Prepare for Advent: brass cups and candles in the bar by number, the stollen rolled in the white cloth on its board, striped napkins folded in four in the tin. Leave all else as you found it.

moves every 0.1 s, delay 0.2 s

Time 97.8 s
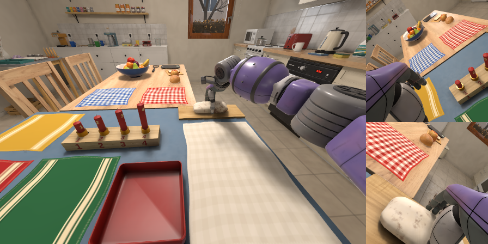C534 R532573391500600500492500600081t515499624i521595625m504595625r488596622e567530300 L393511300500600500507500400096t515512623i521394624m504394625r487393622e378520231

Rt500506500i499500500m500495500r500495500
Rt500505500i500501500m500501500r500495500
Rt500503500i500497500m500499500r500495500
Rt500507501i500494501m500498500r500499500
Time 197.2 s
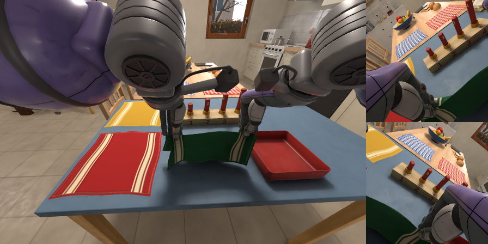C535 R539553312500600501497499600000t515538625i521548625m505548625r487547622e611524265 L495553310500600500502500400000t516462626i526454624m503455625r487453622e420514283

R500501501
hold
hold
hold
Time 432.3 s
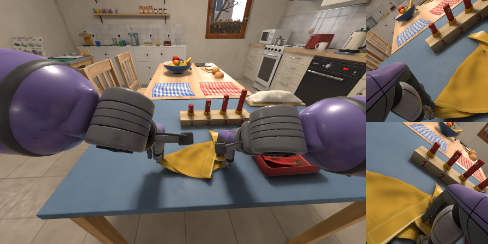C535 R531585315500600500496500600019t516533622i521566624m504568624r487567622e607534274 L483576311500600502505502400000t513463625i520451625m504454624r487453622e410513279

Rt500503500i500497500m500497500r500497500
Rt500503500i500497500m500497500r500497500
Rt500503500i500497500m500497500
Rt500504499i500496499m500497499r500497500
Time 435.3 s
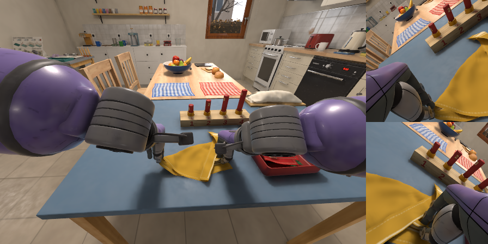C535 R531585315500600500496500600000t516541623i521556625m504555625r487553622e607534274 L483576311500600502505502400000t513463625i520451625m504454624r487453622e410513279

R500498500i500494498r500499500
R500495500t501509497
R500491500m501497499
R500489500
R500487500
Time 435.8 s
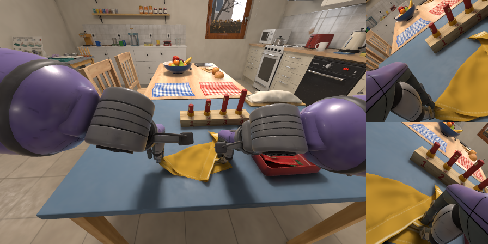C535 R531584315500600500496500600000t516541623i521556625m504555625r487552622e607534273 L483576311500600502505502400000t513463625i520451625m504454624r487453622e410513279

R500486500t501510497
R500486500e500489499
R500487500
R500492500i499492497m500496498r500499500
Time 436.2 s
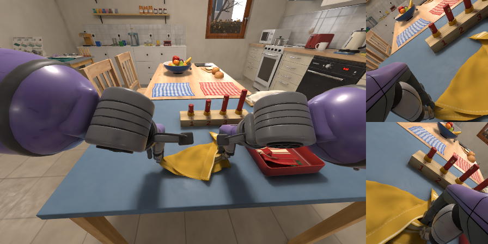C535 R531579315500600500496500600000t516541623i521556625m504555625r487552622e607531273 L483576311500600502505502400000t513463625i520451625m504454624r487453622e410513279

R500497500
hold
Rt501510496
hold
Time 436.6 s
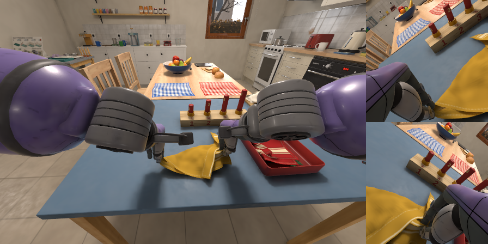C535 R531576315500600500496500600000t516542623i521557625m504556625r487551622e607529273 L483576311500600502505502400000t513463625i520451625m504454624r487453622e410513279

R500499500 L500499500
R501495500 L501495500
R502490501 L501489501e499499499
R504483501 L502482501e499499499
R505478501 L501477501e498498498
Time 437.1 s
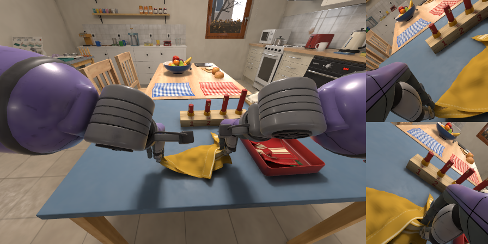C535 R532574315500600500496500600000t516542623i521557625m504555625r487551622e607528273 L484574311500600502505502400000t513463625i520451625m504454624r487453622e410513279

R506472501 L502470500e499499499
R507468502 L502465501e499495498
R507465502 L502463501
R507465502 L502462501e504490498
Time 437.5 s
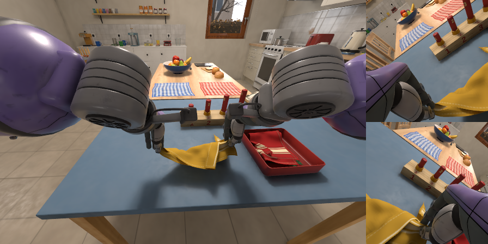C535 R534563316500600500496500600000t516542623i521557625m504555625r487551622e608524270 L484562312500600502505502400000t513463625i520451625m504454624r487453622e410512278

R506466501 L502463501e504496501
R505465501 L501463501e504492499
R505465502 L503464501e506485497
R505465502 L505465501e509483497
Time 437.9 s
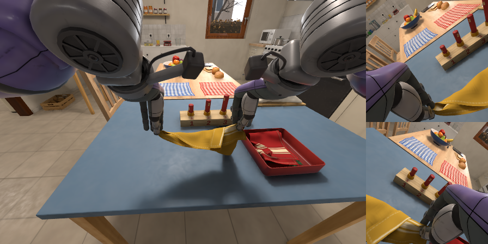C535 R536549316500600500496500600000t516542623i521557625m504555625r487551622e608519269 L485547312500600502505502400000t513463625i520451625m504454624r487453622e411508278

R505468502 L505468502e509484497
R505469501 L504469502
R504474501e495496504 L504474501
R503479501e495498505 L504479501
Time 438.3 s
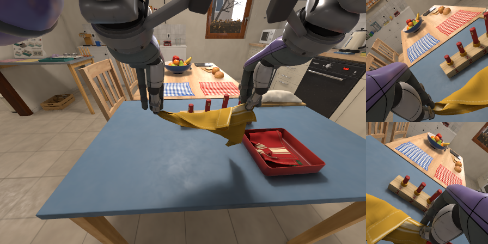C535 R538535317499600500496500600000t516542623i521557625m504555625r487551622e607514268 L487533313500600502505502400000t513463625i520451625m504454624r487453622e414502276

R502486501 L502485501
R502490501 L501490501
R501495500 L501495500
R500498500
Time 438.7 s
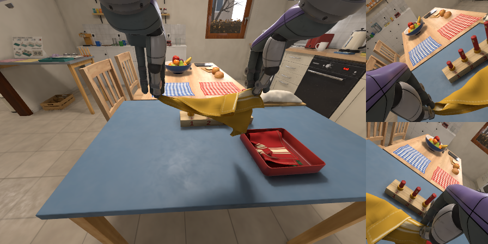C535 R540528317500600500496500600000t516542623i521557625m504555625r487551622e605513269 L488526313500600502505502400000t513463625i520451625m504454624r487453622e417498276

L500500500
hold
hold
hold
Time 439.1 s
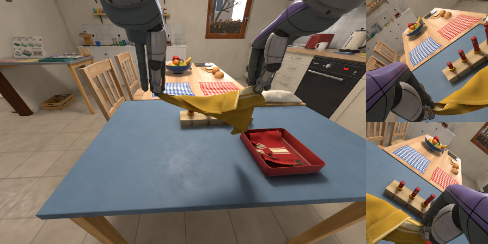C535 R540528317500600500496500600000t516542623i521557625m504555625r487551622e605512269 L488526313500600502505502400000t513463625i520451625m504454624r487453622e417498276

hold
R499500521491500499500 L499500521490500499500
R498500542481500499500 L498500541481500499500
R497501551478500499500 L497501550478501499500
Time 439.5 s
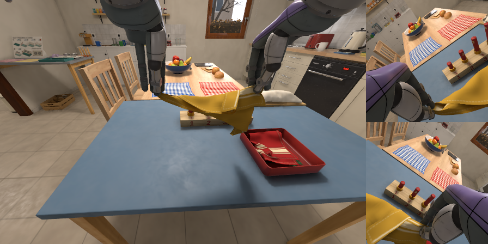C535 R540527319500600496496504600000t516542623i521557625m504555625r487551622e603512271 L488525315500600498505498400000t513463625i520451625m504454624r487453622e418499277

R498500546481500499500 L498499546482501499500
R499498540484500499500 L498497540484500499500
R498498539485500499500 L498498539485500499500
R499500530485500499500 L498500530485500499500
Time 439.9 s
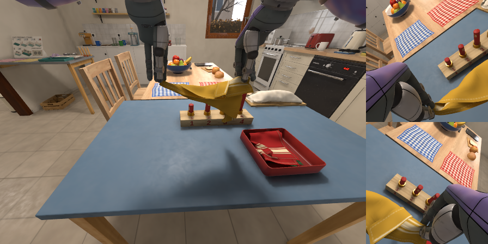C535 R539527337501595467496533594000t516542623i521556625m504555625r487551622e587509283 L487525333501595470504470405000t513463625i520451625m504454624r487453622e431502284

R499501516486500499500 L499500516486500499500
R500501493 L501501493e508498501
R501502473500500499500 L502502473500500501500e475498495
R503502460505500500500 L501503461505500501500e458500492
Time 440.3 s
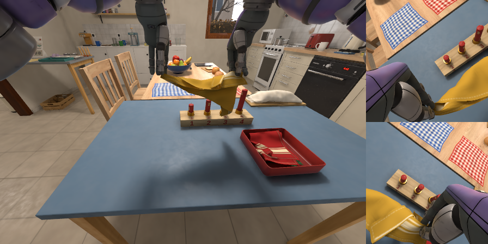C535 R538527343502587450496550587000t516541623i521556625m504555625r487551622e573506289 L487525339503588452504452412000t513463625i520451625m504454624r487453622e444502287

R503503457506500500500 L502503458505500500500e462501491
R503504458505500500500 L502504458505499500500e468499490
R502504460505500500500 L502503459505499500500
R501500466510500501500 L502499466510500500500
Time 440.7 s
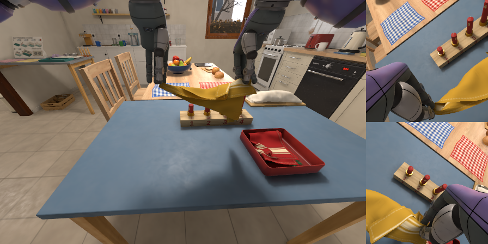C535 R539529328502590457496543590000t516541623i521556625m504555625r487551622e589510283 L487527323502591458504458409000t513463625i520451625m504454624r487453622e429502284

R501495476516500502500e525499479 L501495477516500501500
R501494487520500502500 L501495487521500501500
R501497493522500502500 L500497492522500501500
R500499497519500501500 L500499496519500501500
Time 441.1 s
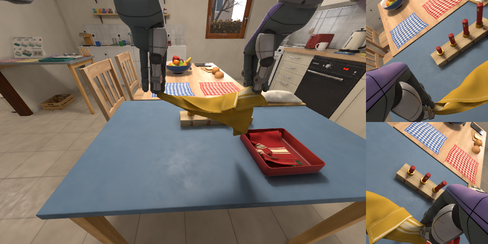C535 R540528318501597477495523597000t516542623i521556625m504555625r487551622e600511274 L488526314501598479505479402000t513463625i520451625m504454624r487453622e420500279

R500500498515500501500 L501500498515500501500
R500500498509500501500 L500500499510500500500
R500500499504500501500
hold
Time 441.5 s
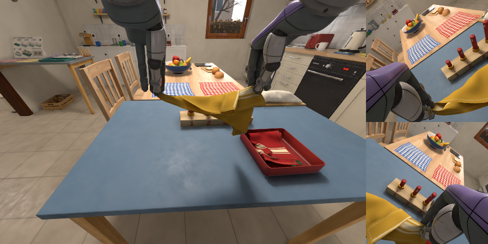C535 R540528317500600499495501600000t516542623i521556625m504555625r487551622e605513270 L488526313500600501505501400000t513463625i520451625m504454624r487453622e417499276

hold
hold
hold
hold
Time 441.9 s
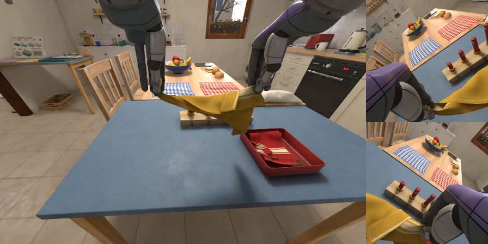C535 R540528317499600500495500600000t516542623i521556625m504555625r487551622e605513270 L488526313500600502505502400000t513463625i520451625m504454624r487453622e417499276

hold
hold
R500498501 L501503501
R500496503500500499500 L501506501
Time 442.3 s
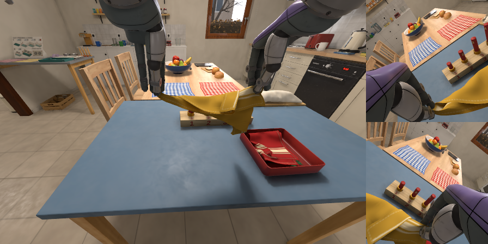C535 R540528317499600500495500600000t516542623i521556625m504555625r487551622e605513270 L488526313500600502505502400000t513463625i520451625m504454624r487453622e417499276

R500493505500500498500 L501511501500500497500
R500491507500500497500 L501514502500500494500
R499488509501500496500 L502519503501500490500
R497485511501500494500 L504522504501500488500e486518500
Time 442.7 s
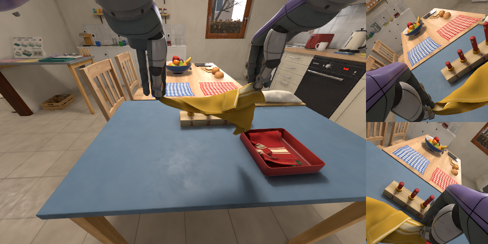C535 R540525319502600500495501600000t516542623i521556625m504555625r487551622e603512271 L488530314504600502505502400000t513463625i520451625m504454624r487453622e415502277

R495483512501500494500 L506525504501500487500e484521500
R493483512500500494500 L508526505501500486500e486523501
R491484513500501493500 L511527505501500485500e487526502
R488485514501500492500 L514528505500500484500e488527502
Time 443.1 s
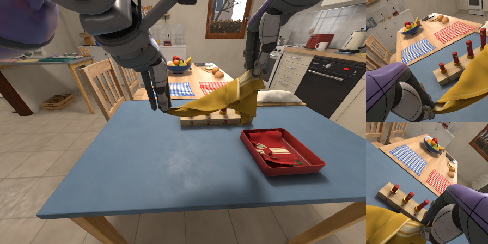C535 R538519324509600500495500600000t516542623i521556625m504555625r487551622e597506275 L492539315522598503505502400000t513463625i520451625m504454624r487453622e409510277

R485486515501500492500 L516527505500500484500
R484486514501500493500 L519524506501500484500
R482489513501500493500 L520522506501500484500
R482492513501500493500 L520519506501500485500
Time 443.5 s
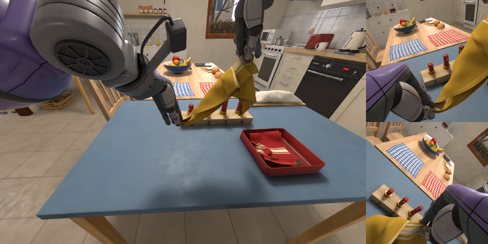C535 R533513330520598500496500600000t516542623i521556625m504555625r487551622e586500279 L499550318543590504505501400000t512463625i520451625m504454624r487453622e406521279

R482495512500500494500 L519517505501500486500
R483497511500500495500 L519514504501500487500
R486498509501500495500 L516510503501500489500
R488499507501500496500 L514507503501500491500
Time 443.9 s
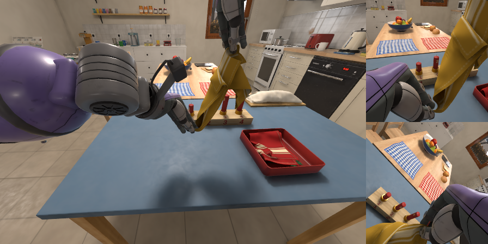C535 R526510335528596500496501600000t516542623i521556625m504555625r487551622e576496283 L508557320560580504506501400000t512463625i520451625m504454624r487453622e406532281

R491499505501500497500 L510504502500500494500
R495500503 L507503502500500496500
R498500502
hold
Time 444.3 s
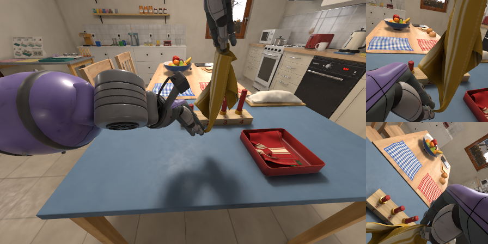C535 R523510337533594501496500600000t516542623i521556625m504555625r487551622e570495284 L513558321567574505506501400000t512463625i520451625m504454624r487453622e408537282

hold
hold
hold
hold
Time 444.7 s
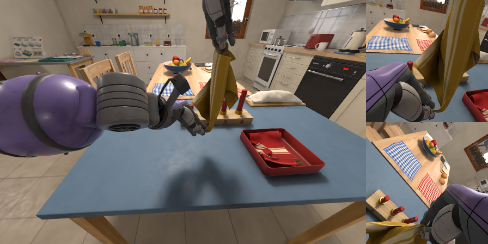C535 R522510337533594502496500600000t516542623i521556625m504555625r487551622e570495284 L513559321568573505506501400000t512463625i520451625m504454624r487453622e408537282

hold
hold
hold
hold
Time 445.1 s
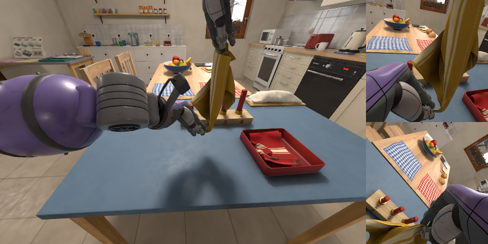C535 R522510337533594502496500600000t516542623i521556625m504555625r487551622e570495284 L513559321568573505506501400000t512463625i520451625m504454624r487453622e408537282

hold
hold
hold
hold
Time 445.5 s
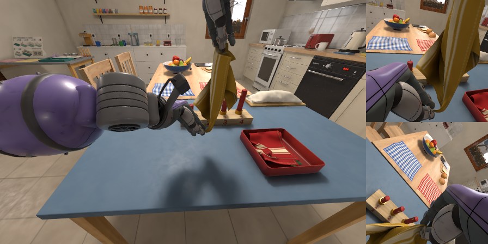C535 R522510337533594502496500600000t516542623i521556625m504555625r487551622e570495284 L513559321568573505506501400000t512463625i520451625m504454624r487453622e408537282

hold
hold
hold
hold
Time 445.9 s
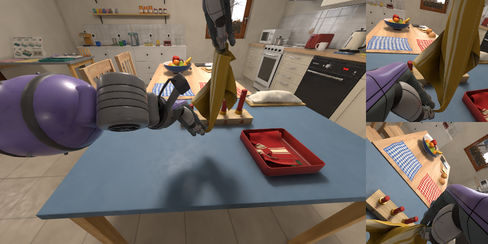C535 R522510337533594502496500600000t516542623i521556625m504555625r487551622e570495284 L513559321568573505506501400000t512463625i520451625m504454624r487453622e408537282

hold
hold
hold
hold
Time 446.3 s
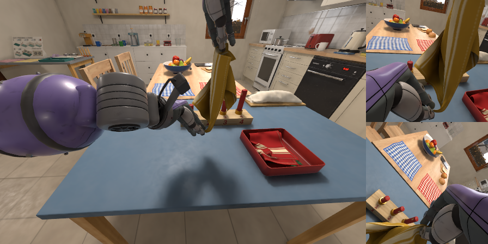C535 R522510337533594502496500600000t516542623i521556625m504555625r487551622e570495284 L513559321568573505506501400000t512463625i520451625m504454624r487453622e408537282

hold
hold
hold
hold
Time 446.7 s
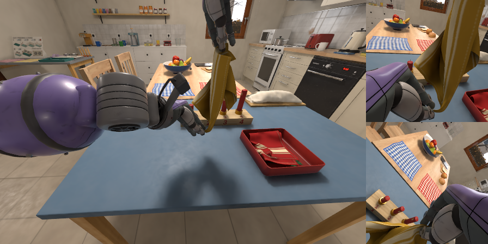C535 R522510337533594502496500600000t516542623i521556625m504555625r487551622e570495284 L513559321568573505506501400000t512463625i520451625m504454624r487453622e408537282

R501500500 L499499499500500501500
R503500500500500501500 L497498498500500502500
R506501500500500502500 L493496497500500504500e498490498
R509501500500500503500 L490494495500500506500e497486497
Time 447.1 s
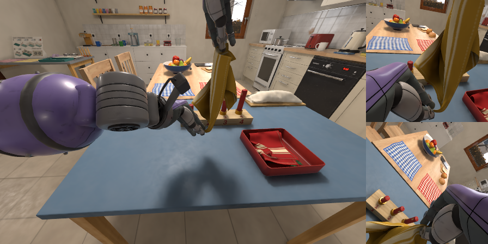C535 R523510337533595502496500600000t516542623i521556625m504555625r487551622e571495284 L512558320567574505506501400000t512463625i520451625m504454624r487453622e407536282

R512502500499500504500 L488491494500500508500e496482496
R513503500499500504500 L486488493499500509500
R515505500500500505500 L484485492499500511500
R516507499500500505500 L483484493499500512500
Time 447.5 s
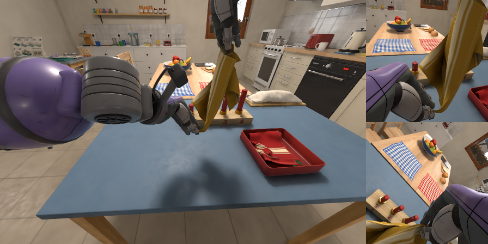C535 R527511337528596501496500600000t516542623i521556625m504555625r487551622e576497283 L507555318559581505506502400000t512463625i520451625m504454624r487453622e406529280

R516509497499500506500 L483482494499500513500
R516510495499500506500 L483480496499500514500
R517511491500500506500 L482477499499500514500
R517512488500500506500 L483476503499500514500
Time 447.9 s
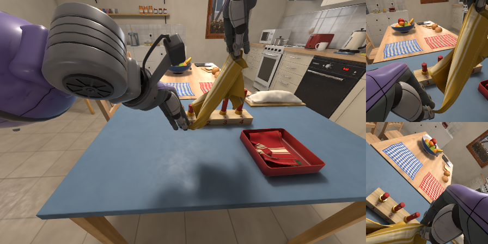C535 R533515336520598501496500600000t516542623i521556625m504555625r487551622e585502281 L499548316543590504506502400000t512463625i520451625m504454624r487453622e406521278

R514514485499500507500 L485475505499500514500
R512516485499500507500 L487475506499500514500e511475498
R511517485499500506500 L489473506500500514500e513474498
R508517486499500506500 L492474505500500513500e514477499
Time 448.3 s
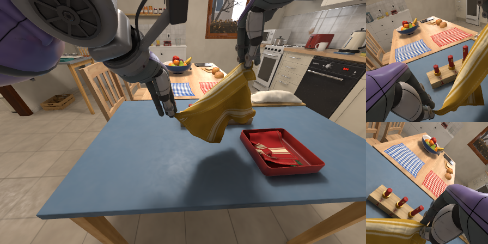C535 R539520331511599500496500600000t516542623i521556625m504555625r487551622e595507277 L492538317525597503505501400000t512463625i520451625m504454624r487453622e409511277

R504516488500500505500 L495475504499500512500e516479500
R502515490500500505500 L497478503499500511500
R501512492499500504500 L498481502500500509500
R500510493499500503500 L500484502500500507500
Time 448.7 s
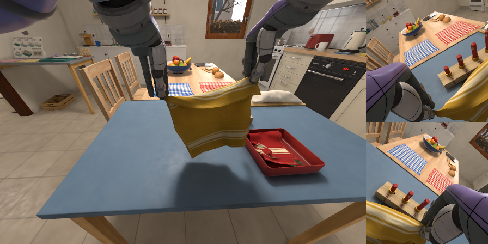C535 R541527326503600501496500600000t516542623i521556625m504555625r487551622e602513273 L489528319508600502505501400000t512463625i520451625m504454624r487453622e415502277

R499508495500500502500 L500489502500500505500
R499505497 L500493501500500503500
R500502499500500501500 L500497500
hold
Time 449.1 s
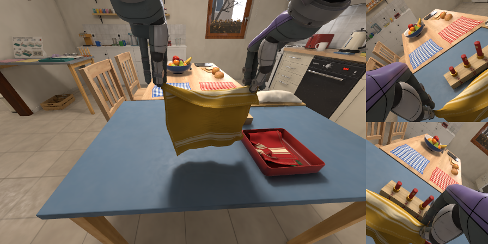C535 R541530323500600500496500600000t516542623i521556625m504555625r487551622e604515272 L488523320500600502505502400000t512463625i520451625m504454624r487453622e419498277

R500500500
hold
hold
hold
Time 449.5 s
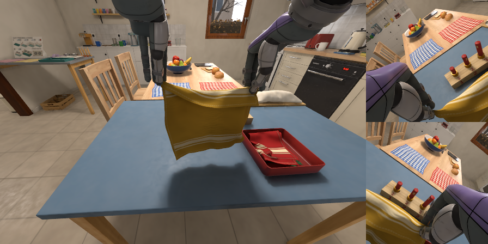C535 R541530323500600500496500600000t516542623i521556625m504555625r487551622e605515271 L488523320500600502505502400000t512463625i520451625m504454624r487453622e419498277

hold
hold
hold
hold
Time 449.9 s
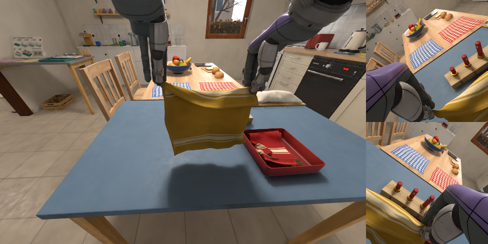C535 R541530323500600500496500600000t516542623i521556625m504555625r487551622e605515271 L488523320500600502505502400000t512463625i520451625m504454624r487453622e419498277

hold
hold
hold
hold
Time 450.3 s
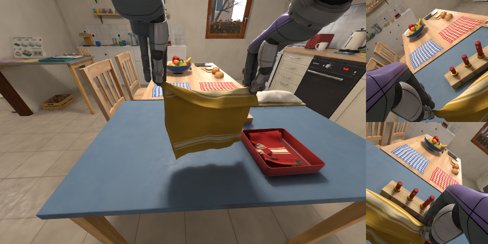C535 R541530323500600500496500600000t516542623i521556625m504555625r487551622e605515271 L488523320500600502505502400000t512463625i520451625m504454624r487453622e419498277

hold
hold
hold
hold
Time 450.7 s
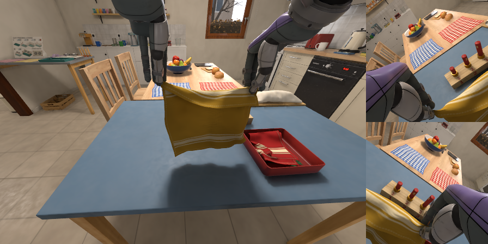C535 R541530323500600500496500600000t516542623i521556625m504555625r487551622e605515271 L488523320500600502505502400000t512463625i520451625m504454624r487453622e419498277

hold
hold
hold
hold
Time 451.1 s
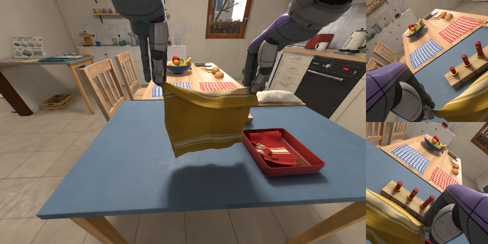C535 R541530323500600500496500600000t516542623i521556625m504555625r487551622e605515271 L488523320500600502505502400000t512463625i520451625m504454624r487453622e419498277

hold
hold
hold
hold
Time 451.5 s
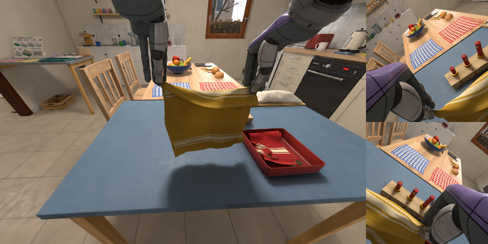C535 R541530323500600500496500600000t516542623i521556625m504555625r487551622e605515271 L488523320500600502505502400000t512463625i520451625m504454624r487453622e419498277

R500502498e501497497 L499500497
R500504495 L499501494
R499506491 L498502491
R499508489 L497503489
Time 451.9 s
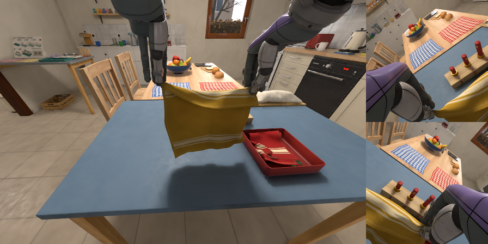C535 R541531322500600500496500600000t516542623i521556625m504555625r487551622e605515270 L488523318500600502505502400000t512463625i520451625m504454624r487453622e419498277

R499510487 L496506487
R499512485 L497510487
R499516487 L498515492
R500518492 L499517499e496505501
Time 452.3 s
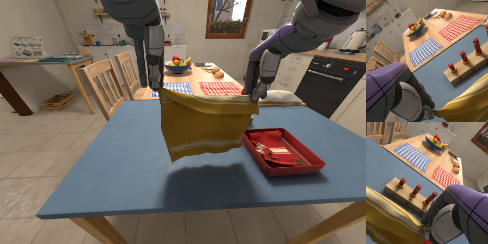C535 R540535317500600500496500600000t516542623i521556625m504555625r487551622e607516269 L487526313500600502505502400000t512463625i520451625m504454624r487453622e416499276

R500520499 L500517507e498505502
R499519505 L500513513
R499515512 L499511517
R499513516 L499510518
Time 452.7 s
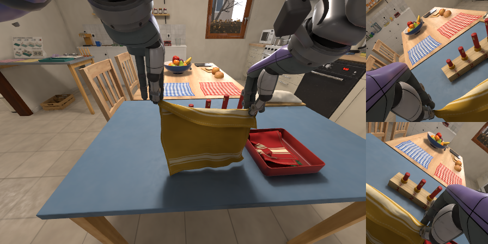C535 R540543316500600500496500600000t516542623i521556625m504555625r487551622e609520268 L487532315500600502505502400000t512463625i520451625m504454624r487453622e415502277

R499512518 L499511517
R500512518 L499512516
R499512517 L499513516
R499513516 L499513516
